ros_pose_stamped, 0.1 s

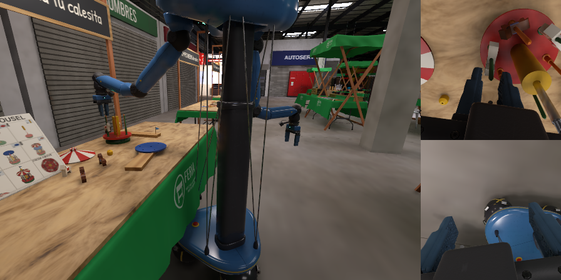R 42 -563 771, 0 0 -100, -98 18 0, 94. L 509 617 966, 0 0 -100, 54 -84 0, 24. Base. Camera -927 484 1168, 88 -38 -28, -40 -92 1
right_pose: {position: {x: 0.0418, y: -0.5626, z: 0.7709}, orientation: {x: 0.641, y: -0.768, z: 0.000, w: 0.002}}
right_gripper: {position: 0.0940}
left_pose: {position: {x: 0.5092, y: 0.6169, z: 0.9655}, orientation: {x: -0.959, y: -0.282, z: -0.002, w: 0.001}}
left_gripper: {position: 0.0236}
base: {forward: 0.0000, left: 0.0000, turn_left: 0.000}

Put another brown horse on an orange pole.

right_pose: {position: {x: 0.0417, y: -0.5624, z: 0.7710}, orientation: {x: 0.641, y: -0.768, z: 0.000, w: 0.002}}
left_pose: {position: {x: 0.4897, y: 0.6244, z: 0.9772}, orientation: {x: -0.959, y: -0.282, z: 0.000, w: 0.000}}
base: {forward: 0.0000, left: -0.0001, turn_left: 0.001}
